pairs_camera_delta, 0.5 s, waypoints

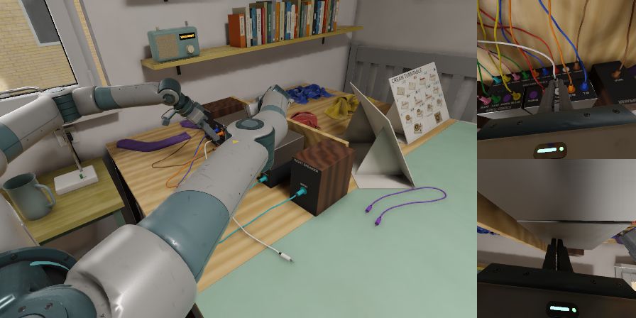R 56 -174 1068, -25 7 97, -93 24 -26, 4. L -96 -90 1026, 51 51 69, -56 -40 72, 10. Base. Camera 595, -7 -85 -53

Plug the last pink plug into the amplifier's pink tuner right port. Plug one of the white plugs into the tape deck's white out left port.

R: position x=+0 y=+19 z=+8 rotation rx=-2.1 ry=+0.1 rz=-0.4 grip=+3 | L: position x=+15 y=-1 z=+12 rotation rx=+0.3 ry=-0.1 rz=-0.2 grip=-10 | base forward=+0 left=+0 turn_left=+0.0
